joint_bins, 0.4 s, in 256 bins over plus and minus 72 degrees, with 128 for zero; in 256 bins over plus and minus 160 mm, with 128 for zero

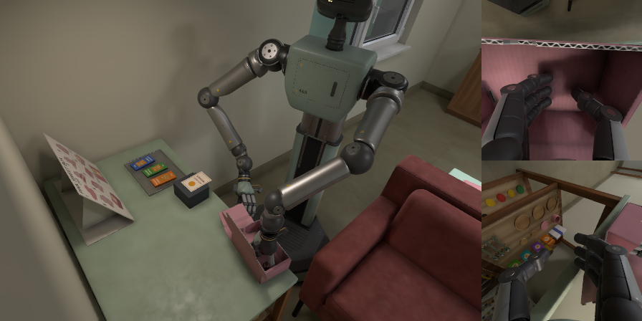R joints 37 46 -113 100 36 -24 27, 436 -105 748, 67 46 -58, 19 65 73, 39, tips 0 -29 145, 23 28 146, 0 28 147, -23 28 147. L joints 78 6 -115 52 -60 6 22, 614 83 801, 2 -2 -100, 47 88 -1, 30, tips 0 24 145, 23 -22 146, 0 -24 147, -23 -24 147. Torso joints 814. Base. Camera 1218 288 1824, -66 -37 -65, -53 84 7

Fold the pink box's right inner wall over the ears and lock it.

154 140 133 147 74 124 155 80 128 128 128 128 128 128 128 128 128 128 128 128 128 128 128 128 128 128 128 62 128 128 128 128 127 128 128 128 128 128 128 128 128 128 128 128
